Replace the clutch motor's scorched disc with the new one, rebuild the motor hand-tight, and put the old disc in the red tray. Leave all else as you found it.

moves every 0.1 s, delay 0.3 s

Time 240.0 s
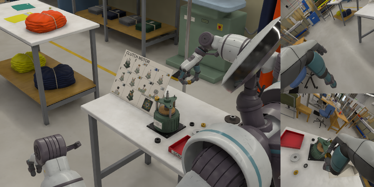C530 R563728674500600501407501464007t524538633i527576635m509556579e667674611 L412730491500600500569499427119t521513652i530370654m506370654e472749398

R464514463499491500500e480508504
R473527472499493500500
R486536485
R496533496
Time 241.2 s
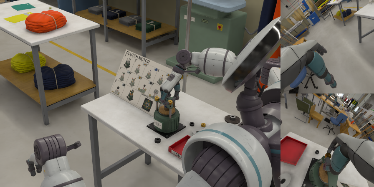C530 R538743648500600500417500444007t524538633i527576635m509556579e654682613 L412730491500600500569500427119t521513652i530370654m506370654e472749398

R500507500
hold
hold
hold
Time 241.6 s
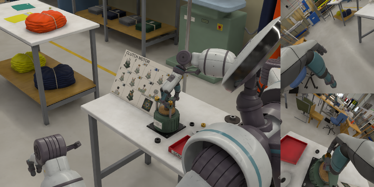C530 R538744649500600500417500444007t524538632i527576635m509556579e654682613 L412730492500600500569500427119t521513652i530370654m506370654e472749398

Rt501509498i501490495
hold
R499503500
R499506501
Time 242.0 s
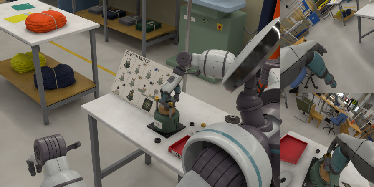C530 R538746648500600500417500444007t525538633i527576635m509556579e654683613 L412730492500600500569500427119t521513652i530370654m506370654e472749398

R499506501
R499504501500503500500
R500504501500518500500e517493497
R501504502501534499500e530484495
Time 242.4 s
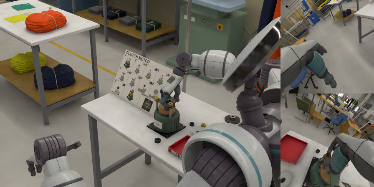C530 R538747648500600500417500444007t525538633i527576635m509556579e654683613 L412730491500600500569500427119t521513652i530370654m506370654e472749398

R502504502501540499500e533484493
R502504502500538500500e528488493
R501504502500535501500
R501504501500528501500
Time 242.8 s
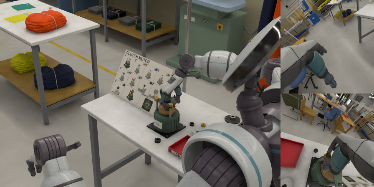C530 R538747649501600500406501465008t526537634i527575634m509556579e660680612 L412730491500600500569500427119t521513652i530370654m506370654e472749398

R500504501501516500500
R500504501
R500504501500501500500
hold
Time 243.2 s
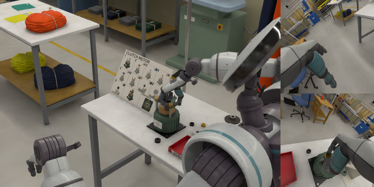C530 R539747649500600500401500513008t525537634i527575634m509556579e670676609 L412730491500600500569500427119t521513652i530370654m506370654e472749398

hold
Rt500506498i501494498
R500504501499499499500t500501500i500499500
Rt500499500i500501500
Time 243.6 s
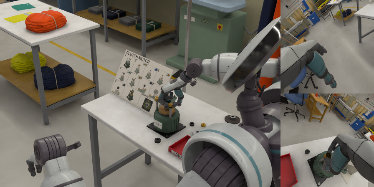C530 R539747649499600501402499518008t525537634i527575634m509556579e671676609 L412730491500600500569500427119t521513652i530370654m506370654e472749398

R500504501500499499500
R500501500500490500500t500499500i500501500
R499496499500479500500t500499500i500501500
R499494500499473500500t500495501i499504500
R499493499499471500500t500493501i499510500m500499506e482503506
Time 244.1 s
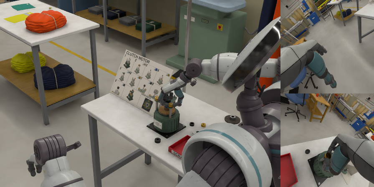C530 R539747649500600500401500517010t525535634i527576634m509556579e670676609 L412730491500600500569500427119t521513652i530370654m506370654e472749398

R499493499499472500500t499491500i498513500m500498509e480502506
R499492500500474500500t498491503i498512502m500498509e479503506
R499492500500483500500t496490509i498511508m500500507e485501504
R500495500t496490514i497510513m500501505
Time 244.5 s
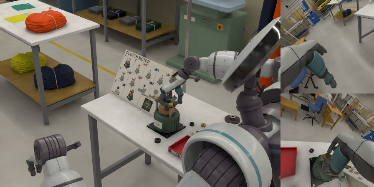C530 R539746649500600500402500482017t525530635i526581634m509555580e665678611 L412730492500600500569500427119t521513652i530370654m506370654e472749398

Rt498491514i497510516
R501499500t501494509i499504510m500500502
Ri500504505m500500501
Rt502500501i500502502
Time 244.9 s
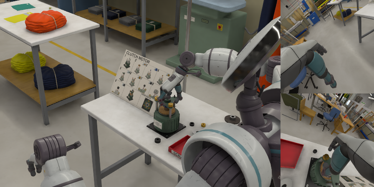C530 R538743649499600501409500458037t522518644i523598643m509554591e660678612 L411730492500600500569500427119t521513652i530370654m506370654e472749398

Rt501499501
hold
Rt498498500
hold
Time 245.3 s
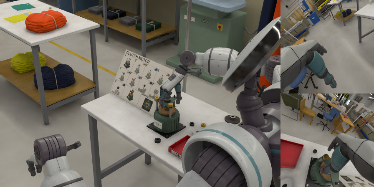C530 R538742649500600500409500458047t523512653i521605654m509554592e660678612 L412730492500600500569500427119t521513652i530370654m506370654e472749398

R498500499
R490500493
R482500486
R482500480
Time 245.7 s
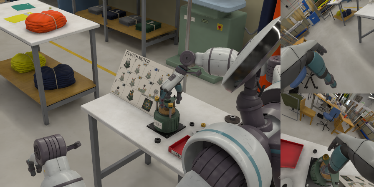C530 R538742649500600500409500459049t522511653i521605655m509554593e660678612 L412730492500600500569500427119t521513652i530370654m506370654e472749398

R487500478
R487500482
R483500488t501507501e488499503
R479500498t499510501
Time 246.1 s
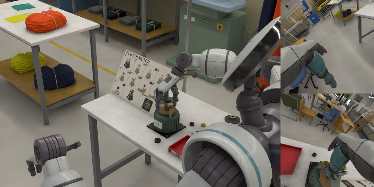C530 R532742643500600501409500459053t520506653i521605655m509554593e657679613 L411730492500600500569499427119t521513652i530370654m506370654e472749398

R479500509t497511501
R487501518t493509500
R497501523500499500500t488506499
R510501519t492500499
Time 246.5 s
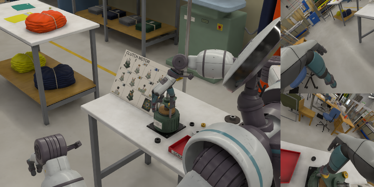C530 R526742639500600500409500459052t529507654i521605655m509554593e653679614 L412730491500600500569500427119t521513652i530370654m506370654e472749398

R518500512t498497500
R521500501t500491500
R518500491t503493500e519496497
R510501482t505493500e517495497
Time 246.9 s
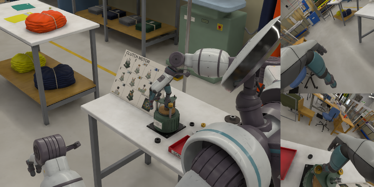C530 R526742646500600500409500459041t519518653i521605655m509554593e649680615 L411730492500600500569499427119t521513652i530370654m506370654e472749398

R502500478t508497501
R491500480t508501501
R483500487t506506501
R478500498t503508501
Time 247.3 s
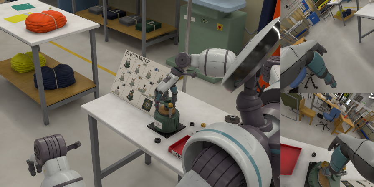C530 R532743643500600501409500458054t517505652i521605655m509554593e656679613 L412730492500600500569500427119t521513652i530370654m506370654e472749398

R479500508t499510500
R487500517t494509500
R497501522
R509501520t489501500
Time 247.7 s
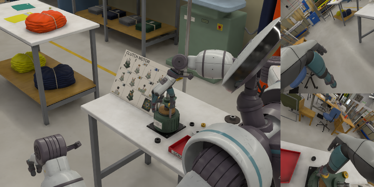C530 R526742639500600500409500459053t531506654i521605655m509554593e653679614 L412730491500600500569500427119t521513652i530370654m506370654e472749398

R518502513t491496500e510497499
R522501502t494493500e516495498
R520501491t498490500
R511501483t503490500
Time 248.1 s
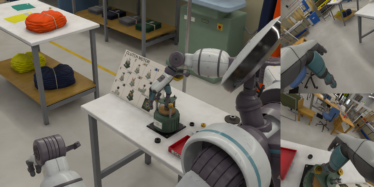C530 R525742646500600500409500459039t521520653i521605655m509554593e649680615 L411730491500600500569499427119t521513652i530370654m506370654e472749398

R502501478t507494500
R490500480t509499500
R482500487t509505501
R478500497t505508501
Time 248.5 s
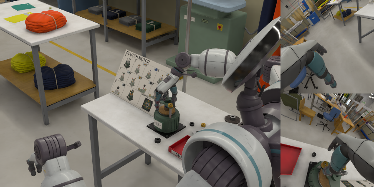C530 R532743643500600501409500458053t513506652i521605655m509554593e656679613 L412730492500600500569500427119t521513652i530370654m506370654e472749398

R479500508t500510500
R487500517t495510500
R496500522t491510500e490498502
R507501521t488503500
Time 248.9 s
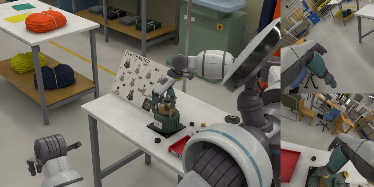C530 R526743639500600500409500459055t531504653i521605655m509554593e653680614 L412730491500600500569500427119t521513652i530370654m506370654e472749398

R517502514t487496500
R522501503t489492500
R524501495t494488500
R526501500t500488500
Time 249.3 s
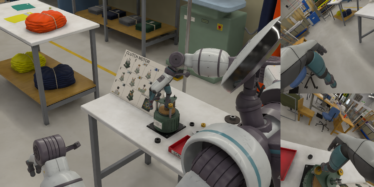C530 R525742646500600500409500459037t524522652i521605655m509554593e649679615 L411730491500600500569499427119t521513652i530370654m506370654e472749397

R527500509t504491501
R518500510t506497501
Rt505501501
Rt504503500
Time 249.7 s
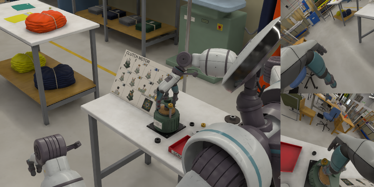C530 R536743647500600501409500459049t515510652i521605655m509554593e657679613 L412730492500600500569500427119t521513652i530370654m506370654e472749398

Rt502502500
hold
hold
R490500493e494497502
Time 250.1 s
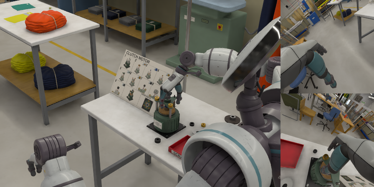C530 R538743649500600500409500459049t520510653i521605655m509554593e660679612 L412730492500600500569500427119t521513652i530370654m506370654e472749398

R481500486
R481500479
R488501477
R488500481t501503500
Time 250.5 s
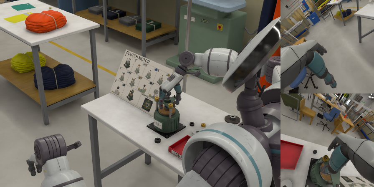C530 R536743647500600500409500459049t521510653i521605655m509554593e659679613 L412730492500600500569500427119t521513652i530370654m506370654e472749398

R483499488
R479500499t499508500
R479500509t497509500e480501504
R487500518t494508500e482499504
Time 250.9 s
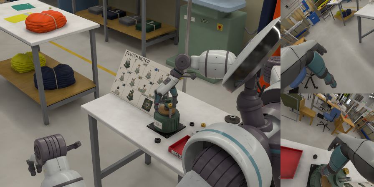C530 R530743639500600500409500459054t523505653i521605655m509554593e657679613 L412730492500600500569500427119t521513652i530370654m506370654e472749398

R497501523t489505500
R510501519t492500500
R517499513t497497500
R515493509t497491500
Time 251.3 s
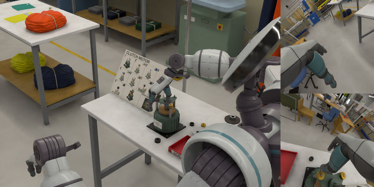C530 R523743642500600500409500459044t523515653i521605655m509554593e649679615 L411730491500600500569500427119t521513652i530370654m506370654e472749397

R509489507t499487500
R507487503t502490500
R513490501t503497500
R522496501
